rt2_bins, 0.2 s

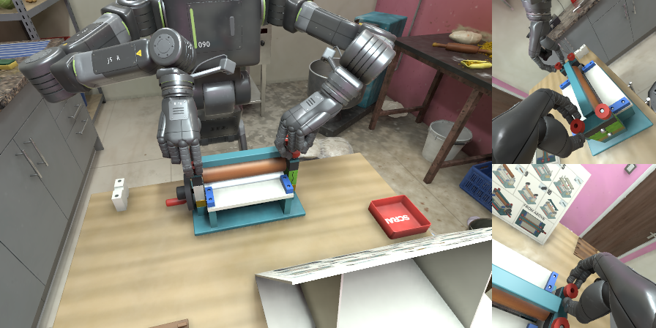R 513 -124 1061, 0 0 -100, 100 -10 0, 22, tips 15 28 124, 24 66 125, 6 65 125, -9 40 64, -21 39 58. L 519 99 1062, 0 0 -100, -1 100 0, 21, tips 15 -29 124, 24 -66 125, 7 -65 126, -10 -40 65, -21 -39 59. Base. Camera 966 -115 1429, -75 17 -64, 23 97 -1

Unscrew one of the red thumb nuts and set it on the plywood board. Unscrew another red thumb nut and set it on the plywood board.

0 128 127 128 128 128 129 247 129 137 126 127 123 127 128 124 127 128 128 125 128 128 125 128 128 127 128 128 129 207 128 127 127 128 128 128 127 128 128 128 128 128 128 128 128 128 128 128
